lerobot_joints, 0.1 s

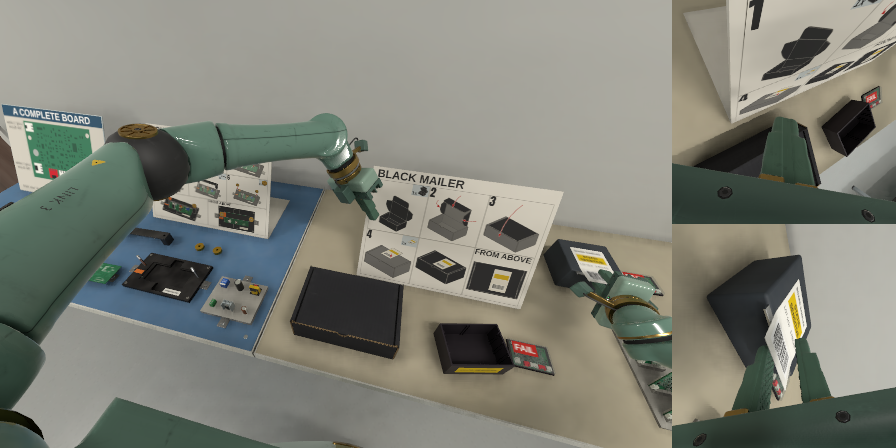R joints 57 60 -95 72 -18 -38 41, 586 -519 93, 88 -27 -40, 41 0 91, 22. L joints 88 19 -99 63 134 -67 24, 569 35 205, 2 -51 -86, -49 -76 43, 0. Torso joints 443. Base. Camera 114 18 631, 68 16 -72, 23 -97 0
{"right_j1.pos": 56.9, "right_j2.pos": 59.7, "right_j3.pos": -95.0, "right_j4.pos": 72.4, "right_j5.pos": -18.4, "right_j6.pos": -37.8, "right_j7.pos": 40.8, "right_grip.pos": 20, "left_j1.pos": 88.3, "left_j2.pos": 19.2, "left_j3.pos": -99.4, "left_j4.pos": 63.3, "left_j5.pos": 133.7, "left_j6.pos": -67.4, "left_j7.pos": 24.5, "left_grip.pos": 0, "t1.pos": 442.7, "forward.pos": 0.0, "left.pos": 0.0, "turn_left.pos": 0.0}

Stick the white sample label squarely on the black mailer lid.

{"right_j1.pos": 56.8, "right_j2.pos": 60.1, "right_j3.pos": -94.9, "right_j4.pos": 72.9, "right_j5.pos": -18.4, "right_j6.pos": -37.9, "right_j7.pos": 40.9, "right_grip.pos": 13, "left_j1.pos": 88.2, "left_j2.pos": 19.2, "left_j3.pos": -99.3, "left_j4.pos": 63.2, "left_j5.pos": 133.8, "left_j6.pos": -67.5, "left_j7.pos": 24.4, "left_grip.pos": 0, "t1.pos": 442.8, "forward.pos": 0.0, "left.pos": 0.0, "turn_left.pos": 0.0}
